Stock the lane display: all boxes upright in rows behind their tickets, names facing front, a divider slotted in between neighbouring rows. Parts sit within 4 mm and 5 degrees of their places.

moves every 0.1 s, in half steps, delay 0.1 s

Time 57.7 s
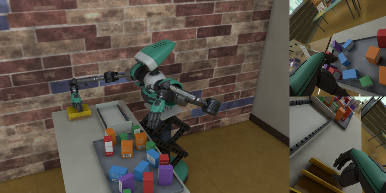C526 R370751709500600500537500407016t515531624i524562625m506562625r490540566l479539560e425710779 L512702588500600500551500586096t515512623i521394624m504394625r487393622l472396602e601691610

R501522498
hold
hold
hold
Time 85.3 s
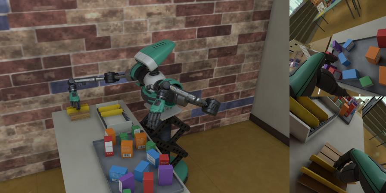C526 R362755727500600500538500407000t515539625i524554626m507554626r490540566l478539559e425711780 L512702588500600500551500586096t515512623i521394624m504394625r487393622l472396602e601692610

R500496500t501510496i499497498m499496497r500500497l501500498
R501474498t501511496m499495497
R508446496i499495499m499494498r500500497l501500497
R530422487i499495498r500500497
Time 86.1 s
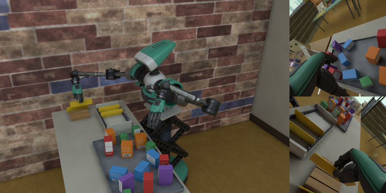C526 R375733722500600500538500407000t515540624i524554625m506553626r490540560l479540554e428705788 L512702588500600500551500586096t515512623i521394624m504394625r487393622l472396602e601692610

R603482457
R619496450497500498500r500501498l500501498
R630500445495500496500
R635500444
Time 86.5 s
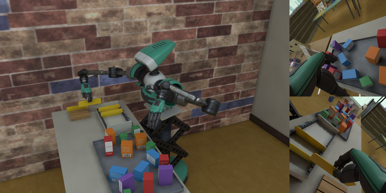C526 R394731713500600499538499407000t515540624i524554625m506553626r490541558l478540553e432705795 L512702588500600500551500586096t515512623i521394624m504394625r487393622l472396602e601692610

R634502446495502496500r500501499l500501499e519486527
R628504447
R622512449495500496500
R603528457r499501499
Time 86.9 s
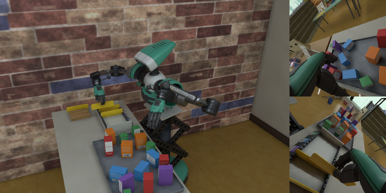C526 R420731702501600497537497407000t515540624i524554625m506553626r490542557l478541551e436703801 L512702588500600500551500586096t515512623i521394624m504394625r487393622l472396602e601692610

R578542466497500498500
R557548475
R541544483497500498500
R524528491
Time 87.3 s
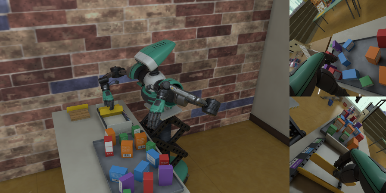C526 R436741695502600496537495407000t515540624i524554625m506553626r490542556l478541551e436707800 L512702588500600500551500586096t515512623i521394624m504394625r487393622l472396602e601692610

hold
hold
hold
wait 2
R500502503499496504500
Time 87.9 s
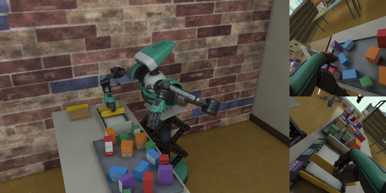C526 R437742695503600495537494407000t515540624i524554625m506553626r489542556l478541551e437707800 L512702588500600500551500586096t515512623i521394624m504394625r487393622l472396602e601692610

R498508506500492507500
R499510504499492504500
R500510500500496503500
R502510497
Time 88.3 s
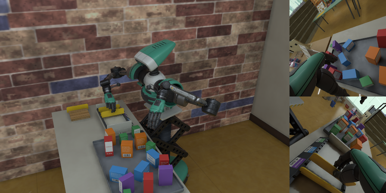C526 R437744695500600495541495409000t515540624i524554625m506553626r489542556l478541551e437707801 L512702588500600500551500586096t515512623i521394624m504394625r487393622l472396602e601692610

R504512495
R502512497
R500510500
R499510502
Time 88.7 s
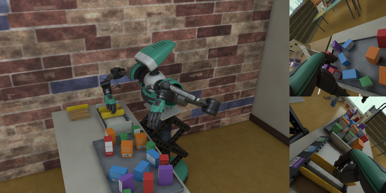C526 R437747695499600495541496409000t515540624i524554625m506553626r489542556l478541551e437708800 L512702588500600500551500586096t515512623i521394624m504394625r487393622l472396602e601692610

R499512502
R499512502
R499512502
R500512500
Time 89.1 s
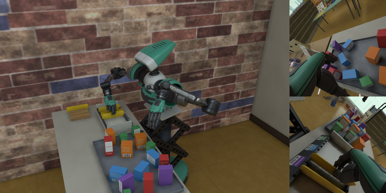C526 R437749695499600495541496409000t515540624i524554625m506553626r489542556l478541551e437709800 L512702588500600500551500586096t515512623i521394624m504394625r487393622l472396602e601692610

R502512501
hold
R500498500
hold
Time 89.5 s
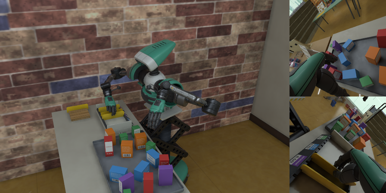C526 R437750695499600495541496409000t515540624i523554625m506553626r489542556l478541551e437709800 L512702588500600500551500586096t515512623i521394624m504394625r487393622l472396602e601692610

R500500500
Rt500509497m500495497
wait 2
Rt500506498i499497499m500497498
R499498502t500501500i500499500m500499500
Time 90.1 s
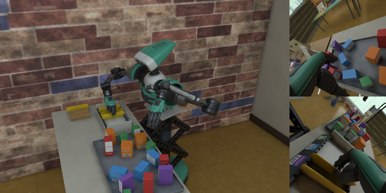C526 R437750695499600495541496409000t515540624i523554625m506553625r489542556l478541551e437709800 L512702588500600500551500586096t515512623i521394624m504394625r487393622l472396602e601692610

Rt500499500i500501500m500501500
R500496500t500499500i500501500m500501500
R500488500t500498500i500502500m500502500
R500478500t500498500i500503500m500503500
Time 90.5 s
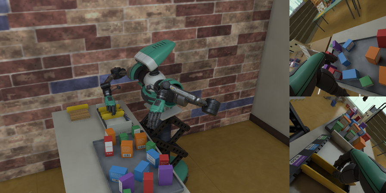C526 R437749695499600495541496409003t515538625i524556625m506555626r489542556l478541551e437709800 L512702588500600500551500586096t515512623i521394624m504394625r487393622l472396602e601692610

R499466502t500493500i500507500m500507500r500499502l500500502
R495460504i500505500r501497503l500499504
R475464513r500499506l500499503
R449476524r500499504l501498504
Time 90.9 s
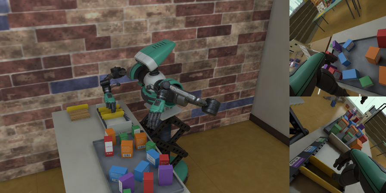C526 R435742696499600495541496409015t515532625i524562625m506562626r490540560l478541555e437706801 L512702588500600500551500586096t515512623i521394624m504394625r487393622l472396602e601692610

R420484540501500498500l501499504
R400486549501502498500r500500502l501499504
R389492557503502500500r500500502l500500502
R386498557r500500502
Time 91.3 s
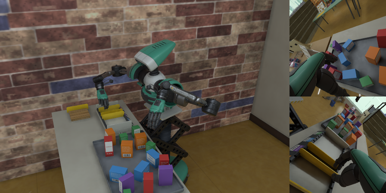C526 R416739706500600495540496409016t515531625i524562625m506562626r490540563l478539559e438704803 L512702588500600500551500586096t515512623i521394624m504394625r487393622l472396602e601692610

R385502559503502500500r500500502l500500501
R385504559504502501500r500500502
R385510559504502501500
R385514556l501500500e474512465
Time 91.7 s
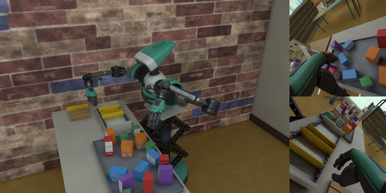C526 R396739716500600497540497408016t515531625i524562625m506562626r490540565l478539560e437705801 L512702588500600500551500586096t515512623i521394624m504394625r487393622l472396602e601692610

R385518556504502501500e470510457
R386520557
R390520555
R400520549504502501500
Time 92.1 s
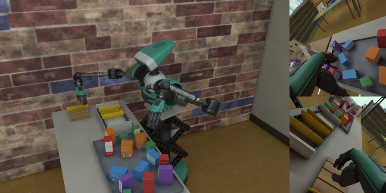C526 R373743728501600498539497408016t515531625i524562625m506562626r490540566l479539560e431707793 L512702588500600500551500586096t515512623i521394624m504394625r487393622l472396602e601692610

R422516536
R446512524
R472504514
hold
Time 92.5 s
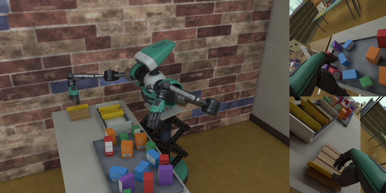C526 R359746736501600498538498407016t515531625i524562625m506562626r490540566l479539560e424707780 L512702588500600500551500586096t515512623i521394624m504394625r487393622l472396602e601692610

hold
hold
R500522500502500501500
R500542500
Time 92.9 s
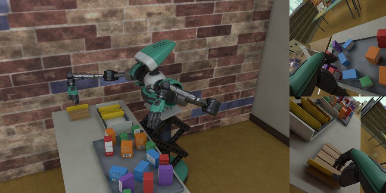C526 R359747736500600499538499407016t515531625i524562625m506562626r490540566l479539560e424707780 L512702588500600500551500586096t515512623i521394624m504394625r487393622l472396602e601691610

R501550498502500501500
R500540500
R502524501
hold
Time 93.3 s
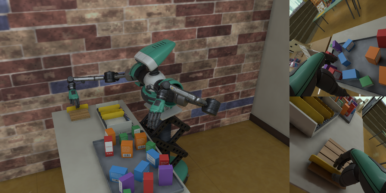C526 R359756736500600500538500407016t515531625i524562625m506562626r490540566l479539560e425710780 L512702588500600500551500586096t515512623i521394624m504394625r487393622l472396602e601692610

R500500500
hold
Rt500504500i500497500m500496500
Rt500506500i500495500m500494500
Rt500506500i500495500m500494500
